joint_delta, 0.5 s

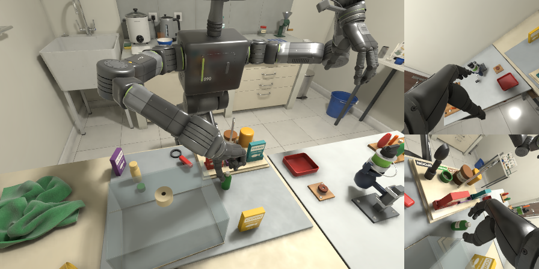R joints 108 35 -107 74 -40 69 80, 549 -124 87, 20 13 -97, -53 85 0, 43, tips 15 18 125, 24 76 126, 6 76 126, -10 40 66, -21 39 59. L joints 104 54 -47 109 77 -111 46, 465 274 326, 0 0 -100, -100 0 0, 96, tips 15 12 123, 21 -106 124, 4 -106 125, -13 -107 122, -28 -104 102. Torso joints 203. Base. Camera 886 -328 550, -73 25 -64, 31 95 2

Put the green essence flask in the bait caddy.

R474500496500491480485486t500507500i500493500m500492500r500501499l500500500 B500500500
